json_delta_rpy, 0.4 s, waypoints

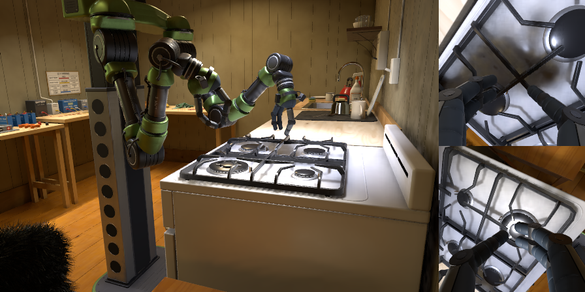R 499 -318 1074, 31 9 -94, -81 -49 -32, 8, tips 0 -13 145, 12 12 146, -12 12 146. L 610 29 999, -12 13 -98, 67 -72 -18, 43, tips 0 31 146, 12 -29 147, -12 -29 147. Base. Camera 846 -1132 1205, -38 90 -22, 92 38 -3

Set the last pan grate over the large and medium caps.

{"right": {"position": {"x": -0.1, "y": 0.1, "z": 0.2}, "thumb": {"thumb_x": 0.0, "thumb_y": -0.2, "thumb_z": 0.1}, "index": {"index_x": 0.0, "index_y": 0.6, "index_z": 0.7}, "middle": {"middle_x": 0.0, "middle_y": -0.7, "middle_z": 0.0}}, "left": {"position": {"x": -18.5, "y": 7.9, "z": 29.4}, "rotation": {"roll": 0.1, "pitch": -11.2, "yaw": -0.7}, "thumb": {"thumb_x": 0.0, "thumb_y": -0.5, "thumb_z": 0.0}, "index": {"index_x": 0.0, "index_y": 0.2, "index_z": 0.1}, "middle": {"middle_x": 0.0, "middle_y": -0.4, "middle_z": 0.1}}}
